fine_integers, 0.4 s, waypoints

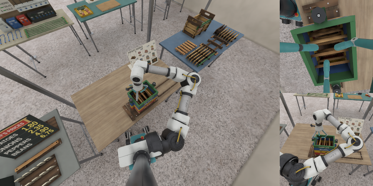R 441 -97 293, 0 0 -100, 94 -33 0, 41, tips 0 -26 168, 23 13 168, -23 14 167. Base. Camera 97 -24 1053, 42 -11 -90, -26 -97 0
44145,-9737,29262,25575,18196,16,4056,0,-2648,16751,2346,1328,16758,-2275,1380,16743,0,0,0

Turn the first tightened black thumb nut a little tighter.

42217,-5337,29576,15313,27414,55,4101,0,-2643,16757,2403,1306,16772,-2300,1389,16754,7,-2,-3
